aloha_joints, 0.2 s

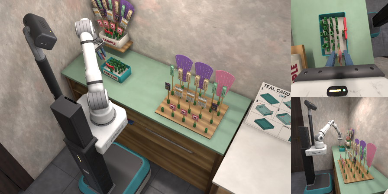R joints -44 44 89 -16 64 148, 486 337 152, -3 -37 -93, -100 8 0, 27. Torso joints 556. Base. Camera -595 -819 1566, 50 37 -78, 54 -84 -5
[-0.771, 0.772, 1.556, -0.277, 1.118, 2.580, 0.24, 0.556, 0.000, 0.000, 0.000]

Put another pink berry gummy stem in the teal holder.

[-0.774, 0.766, 1.544, -0.274, 1.135, 2.577, 0.24, 0.556, 0.000, 0.000, 0.001]
